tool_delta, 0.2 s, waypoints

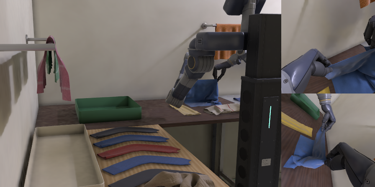R 516 308 2100, -19 96 19, -97 -21 12, 0, tips 15 41 124, 19 51 126, 4 43 123, -13 47 122, -27 49 109. L 333 310 2051, 24 93 29, 25 23 -94, 0, tips 15 -38 126, 21 -52 126, 4 -51 126, -12 -47 122, -28 -49 110. Base. Camera 468, 0 19 98, 100 0 0

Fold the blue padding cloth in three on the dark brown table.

R516491513497495503500t502518493i500486495m500499500r500500500l500500500 L495518512506500502500t502478491i499514495m501506497r500499500l500500500 B500500500
